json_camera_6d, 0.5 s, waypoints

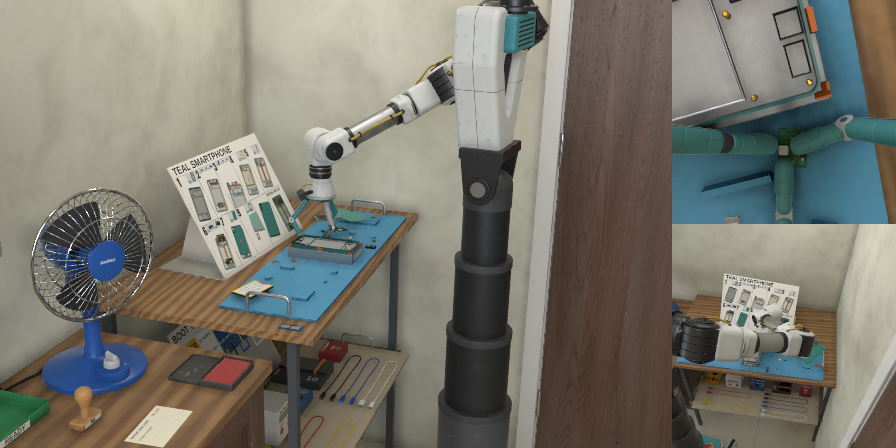R -45 70 2355, -2 96 29, -41 -27 87, 12, tips 0 -13 167, 11 6 167, -11 6 167. Base. Camera 809, 1 -95 -32
{"arm": {"position": [-0.045, 0.070, 2.355], "rotation": [-0.910, 0.104, -0.402, -0.415, -0.268, 0.870], "gripper": 0.012, "thumb": [0.000, -0.013, 0.167], "index": [0.011, 0.006, 0.167], "middle": [-0.011, 0.006, 0.167]}, "base": [0.000, 0.000, 0.000]}

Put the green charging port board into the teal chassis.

{"arm": {"position": [-0.046, 0.071, 2.355], "rotation": [-0.909, 0.104, -0.403, -0.416, -0.268, 0.869], "gripper": 0.003, "thumb": [0.000, -0.009, 0.168], "index": [0.007, 0.004, 0.167], "middle": [-0.006, 0.004, 0.167]}, "base": [0.000, 0.000, 0.000]}
